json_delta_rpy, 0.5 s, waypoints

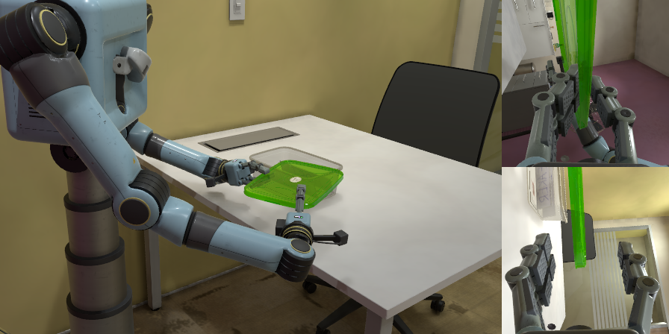R 499 42 135, 0 100 9, -1 -9 100, 68. L 399 212 135, 73 -63 24, -26 7 96, 6. Camera 529 -1101 647, -12 93 -35, 99 14 2

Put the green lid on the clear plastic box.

{"right": {"position": {"x": -0.8, "y": -62.6, "z": -0.8}, "rotation": {"roll": -2.0, "pitch": -7.7, "yaw": -0.4}}, "left": {"position": {"x": -0.3, "y": -0.8, "z": 0.6}, "rotation": {"roll": -0.6, "pitch": -2.0, "yaw": 0.0}, "grip": 0.00}}
